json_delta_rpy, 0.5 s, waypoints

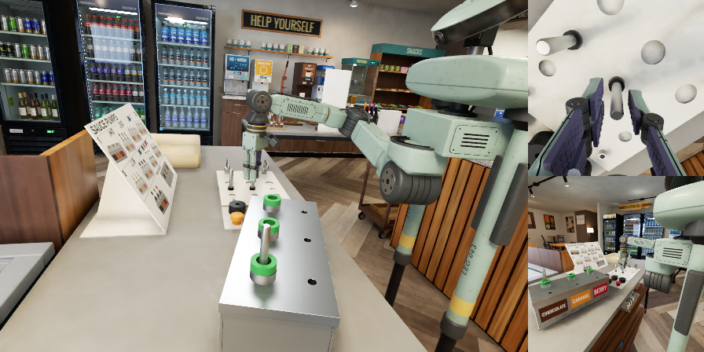R 623 -254 66, 0 0 -100, -51 -86 0, 26. Base. Camera 607 688 397, -2 -94 -34, -100 -1 8

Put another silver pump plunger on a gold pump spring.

{"arm": {"position": {"x": -0.4, "y": 0.3, "z": -3.2}, "rotation": {"roll": 0.0, "pitch": -0.1, "yaw": 0.0}, "grip": 0.00}, "base": {"forward": -0.2, "left": -0.3, "turn_left": 0.0}}
